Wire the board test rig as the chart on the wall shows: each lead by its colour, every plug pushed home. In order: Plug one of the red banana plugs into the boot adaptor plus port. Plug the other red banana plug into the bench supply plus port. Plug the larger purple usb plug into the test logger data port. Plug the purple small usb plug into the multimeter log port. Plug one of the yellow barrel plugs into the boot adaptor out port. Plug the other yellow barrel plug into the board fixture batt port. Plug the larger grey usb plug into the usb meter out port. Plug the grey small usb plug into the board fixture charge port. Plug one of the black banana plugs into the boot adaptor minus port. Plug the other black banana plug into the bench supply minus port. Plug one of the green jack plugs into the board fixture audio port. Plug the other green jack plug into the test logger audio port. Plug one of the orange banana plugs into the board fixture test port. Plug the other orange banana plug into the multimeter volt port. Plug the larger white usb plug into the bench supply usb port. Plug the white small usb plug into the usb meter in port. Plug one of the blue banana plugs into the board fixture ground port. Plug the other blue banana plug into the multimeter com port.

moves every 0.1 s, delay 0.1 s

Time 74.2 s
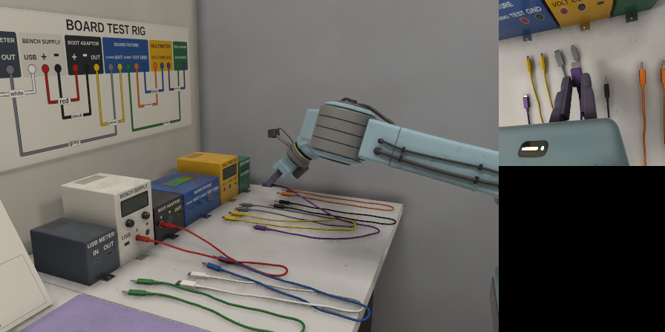C514 R514579531435571527538500592014e540529435

R504499548501502500500e516510543
R503500548500502500500e519512543
R502502546500502500500e521514543
R499507540
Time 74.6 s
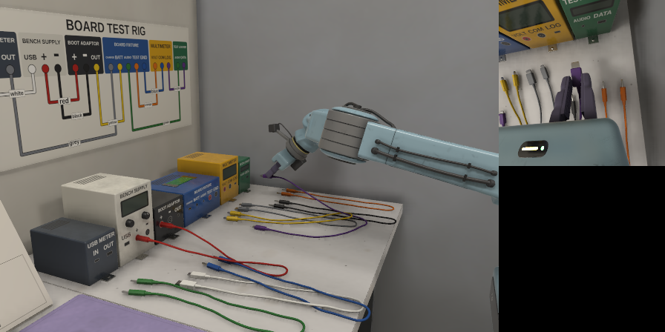C514 R515579552436571529541500591014e547534454

R496512531501502501500
R494513519
R493511509
R495508504
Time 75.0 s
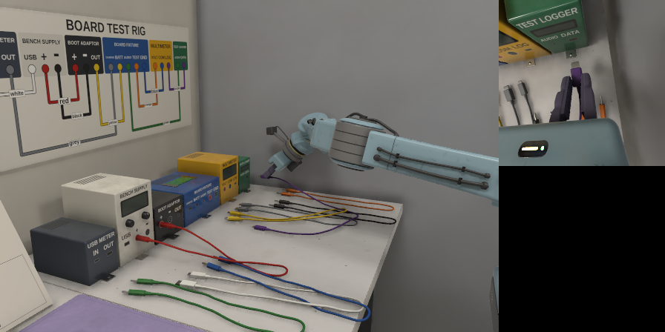C514 R513584564436571531543500590014e555541468

R497505502
hold
hold
hold
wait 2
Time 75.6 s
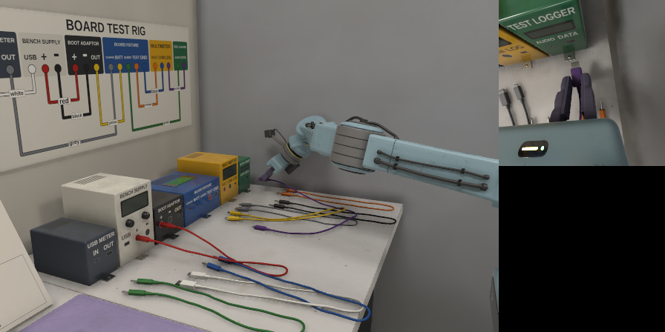C514 R512586565436571531543500590014e556542468

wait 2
R493499503500501500500
R487498506
R486499507
R489499507
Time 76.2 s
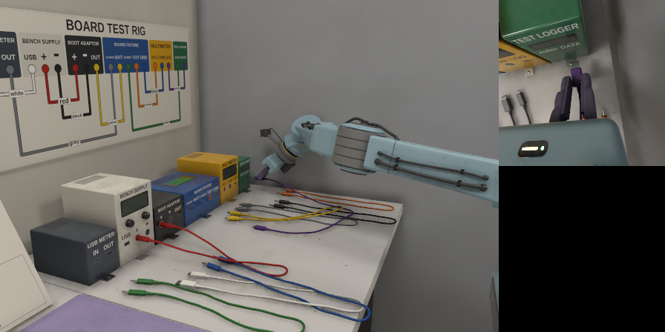C514 R508585567437571531544500590014e558544471

R491499505
R494500503
R496500501
R497500500
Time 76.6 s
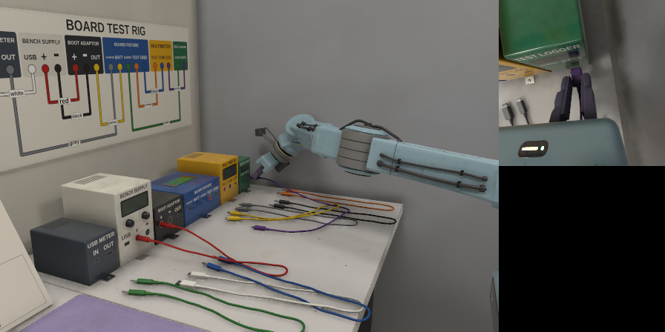C514 R505585568437571531544500590014e560545474

R496499501
R493500503
R491500505
R489500505
